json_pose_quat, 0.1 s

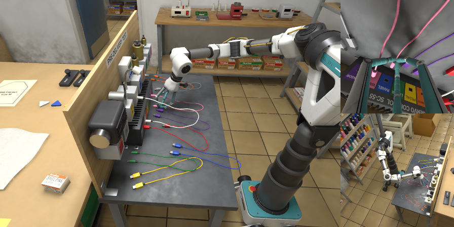R 650 -299 12, 38 -5 -92, 12 99 0, 1, tips 0 -11 199, 1 2 200, -7 4 199. Base. Camera 561 629 740, 3 -77 -64, -100 -4 1
{"arm": {"position": [0.650, -0.299, 0.012], "rotation": [0.196, 0.059, 0.979, -0.012], "gripper": 0.001, "thumb": [0.000, -0.011, 0.199], "index": [0.001, 0.002, 0.200], "middle": [-0.007, 0.004, 0.199]}, "base": [0.000, 0.000, 0.000]}

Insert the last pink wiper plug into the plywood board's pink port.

{"arm": {"rotation": [0.199, 0.059, 0.978, -0.013], "gripper": 0.000, "thumb": [0.000, -0.011, 0.198], "index": [0.003, 0.002, 0.198], "middle": [-0.007, 0.004, 0.198]}}
